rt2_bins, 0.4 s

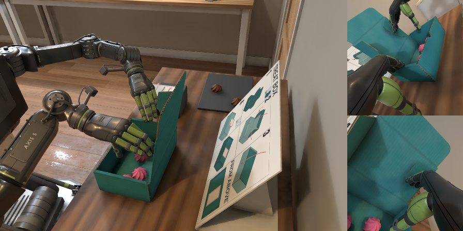R 599 -171 126, 45 -11 -88, 87 -18 47, 96, tips 15 -12 123, 21 104 125, 4 106 126, -13 107 122, -28 104 102. L 575 59 68, 22 -32 -92, -35 85 -38, 96, tips 15 12 123, 21 -106 124, 4 -108 125, -12 -107 122, -28 -104 102. Base. Camera 770 -661 636, -10 78 -62, 99 9 -5

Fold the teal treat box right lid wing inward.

0 128 128 128 128 128 128 0 128 128 128 128 129 128 128 128 128 128 128 128 128 128 128 128 128 128 128 128 128 18 128 128 128 128 128 128 128 129 128 128 128 128 128 128 128 128 128 128
